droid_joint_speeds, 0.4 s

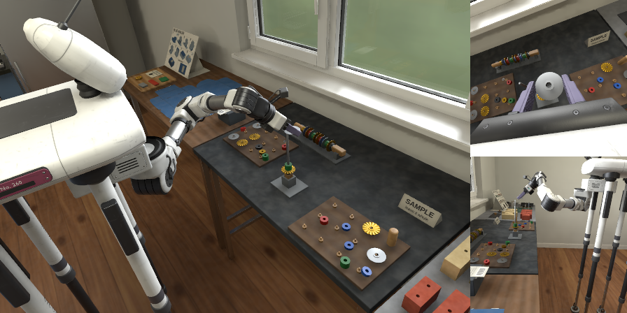R joints -54 92 60 131 113 98 -68, 713 -55 309, 71 -2 -71, -3 -100 0, 52. Torso joints 689. Base. Camera 167 -838 902, 31 75 -58, 88 -47 -13

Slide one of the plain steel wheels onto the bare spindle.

[-0.26, -0.09, -0.05, -0.13, -0.01, -0.11, 0.32, 0.56, 0.000, 0.000, 0.000, 0.000]
